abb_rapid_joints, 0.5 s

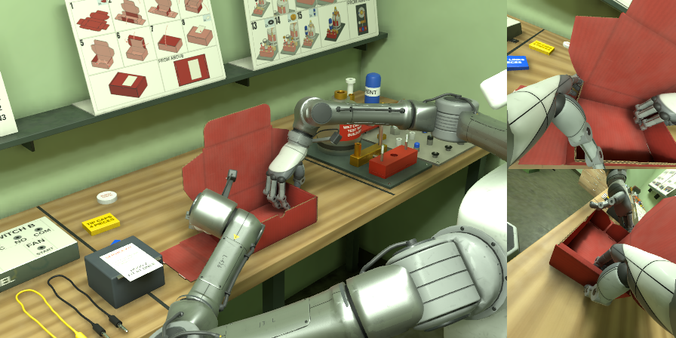R joints 73 47 -61 88 102 -69 -36, 687 -117 821, -1 -9 -100, 4 100 -9, 11, tips 17 41 132, 24 66 134, 7 69 134, -11 69 131. L joints 46 51 -47 116 46 -51 106, 678 79 854, 3 -81 -58, -96 -19 20, 104, tips 6 36 117, 25 -135 118, 6 -137 117, -11 -132 119. Torso joints 562. Base. Camera -262 893 1573, 66 -62 -43, -69 -72 -2
T_ROB_R: MoveAbsJ [72.5,46.8,-60.8,87.9,102.1,-68.9,-36.2], vmax, fine, tool0;
T_ROB_R: g_MoveTo 10.7;
T_ROB_R: Set_thumb [17.1,40.7,131.8];
T_ROB_R: Set_index [24.1,65.9,133.9];
T_ROB_R: Set_middle [6.5,69.3,134.0];
T_ROB_R: Set_ring [-11.2,69.1,130.6];
T_ROB_L: MoveAbsJ [46.0,50.8,-47.2,115.7,45.8,-51.0,105.7], vmax, fine, tool0;
T_ROB_L: g_MoveTo 103.7;
T_ROB_L: Set_thumb [6.0,36.4,116.6];
T_ROB_L: Set_index [25.1,-134.7,118.2];
T_ROB_L: Set_middle [6.0,-137.5,117.2];
T_ROB_L: Set_ring [-11.4,-131.9,118.7];
Set_torso [561.9];
Set_base [0.0,0.0,0.0];

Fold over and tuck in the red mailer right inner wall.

T_ROB_R: MoveAbsJ [72.2,46.9,-60.3,87.8,102.6,-68.7,-36.7], vmax, fine, tool0;
T_ROB_R: g_MoveTo 0.0;
T_ROB_R: Set_thumb [17.4,59.1,125.1];
T_ROB_R: Set_index [23.0,55.9,131.3];
T_ROB_R: Set_middle [6.5,63.7,132.8];
T_ROB_R: Set_ring [-11.2,66.4,130.7];
T_ROB_L: MoveAbsJ [44.8,50.1,-47.4,115.3,43.2,-50.0,105.5], vmax, fine, tool0;
T_ROB_L: Set_thumb [5.0,23.5,124.5];
T_ROB_L: Set_index [24.1,-129.7,121.1];
T_ROB_L: Set_middle [6.3,-133.5,118.6];
T_ROB_L: Set_ring [-11.5,-132.3,118.3];
